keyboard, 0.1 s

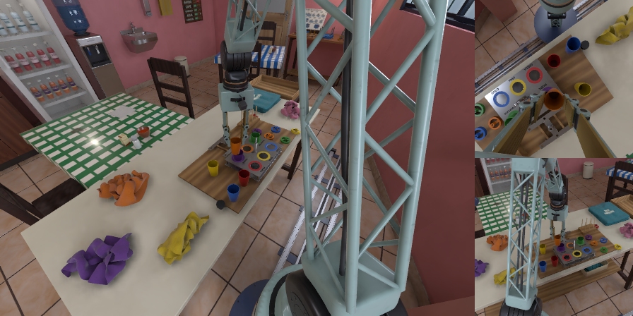R -8 511 636, -1 100 -2, -98 -1 -21, 48. Base. Head -22 44. Camera 700, 0 70 71, 100 0 0

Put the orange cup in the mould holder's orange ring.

> d13 r2 w20 q1 x10
